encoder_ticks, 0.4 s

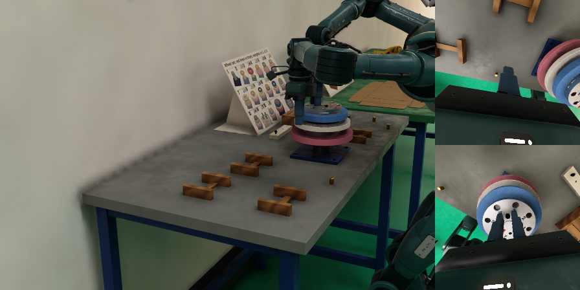R joints 116 3 -111 90 -63 72 27, 412 53 185, 1 0 -100, 77 -63 0, 17. L joints 105 60 -101 118 -82 89 58, 394 245 172, 0 1 -100, 1 -100 -1, 0. Torso joints 421. Base. Camera -165 1730 620, 47 -83 -31, -88 -48 -3
3367,2081,784,3070,1332,2869,2356,17,3245,2728,896,3396,1111,3055,2710,0,421,0,0,2048

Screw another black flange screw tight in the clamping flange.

3305,2102,854,3072,1258,2929,1803,17,3245,2727,896,3395,1111,3055,2710,1,421,0,0,2048
